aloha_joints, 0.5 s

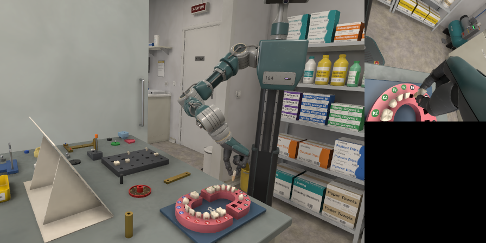R joints 40 33 -49 82 86 -89 -90, 470 -98 121, 1 1 -100, -54 84 0, 1, tips 15 35 124, 17 58 126, 7 45 62, -10 43 56, -22 42 51. Torso joints 906. Base. Camera 1257 -6 459, -92 -34 -21, -36 93 4
[0.695, 0.583, -0.862, 1.427, 1.509, -1.552, -1.568, 0.01, 0.015, 0.035, 0.124, 0.017, 0.058, 0.126, 0.007, 0.045, 0.062, -0.010, 0.043, 0.056, -0.022, 0.042, 0.051, 0.906, 0.000, 0.000, 0.000]

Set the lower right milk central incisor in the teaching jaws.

[0.769, 0.473, -0.954, 1.279, 1.488, -1.678, -1.833, 0.00, 0.017, 0.044, 0.122, 0.018, 0.048, 0.123, 0.007, 0.045, 0.062, -0.010, 0.043, 0.055, -0.021, 0.042, 0.052, 0.906, 0.000, 0.000, 0.000]
